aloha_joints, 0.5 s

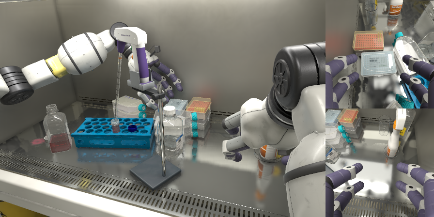R joints 48 19 -37 105 44 -88 99, 820 -67 151, 48 43 -76, 66 -75 0, 95, tips 30 -60 235, 29 61 234, -29 61 235, -29 -61 234. L joints 55 44 -33 76 86 -83 45, 891 428 135, 30 -57 -76, -88 -47 0, 127, tips 29 76 235, 29 -76 235, -29 -76 235, -29 76 235. Torso joints 625. Camera 322 -328 501, 53 74 -41, 80 -60 -5
[0.951, 0.769, -0.580, 1.331, 1.505, -1.440, 0.782, 0.63, 0.029, 0.076, 0.235, 0.029, -0.076, 0.235, -0.029, -0.076, 0.235, -0.029, 0.076, 0.235, 0.838, 0.335, -0.643, 1.839, 0.773, -1.542, 1.729, 0.47, 0.030, -0.060, 0.235, 0.029, 0.061, 0.234, -0.029, 0.061, 0.235, -0.029, -0.061, 0.234, 0.625]

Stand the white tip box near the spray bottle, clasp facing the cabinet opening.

[0.954, 0.736, -0.596, 1.301, 1.477, -1.423, 0.772, 0.63, 0.029, 0.077, 0.235, 0.029, -0.076, 0.235, -0.029, -0.076, 0.235, -0.029, 0.076, 0.235, 0.839, 0.335, -0.644, 1.838, 0.773, -1.542, 1.729, 0.47, 0.030, -0.060, 0.235, 0.029, 0.061, 0.234, -0.029, 0.061, 0.235, -0.029, -0.061, 0.234, 0.625]
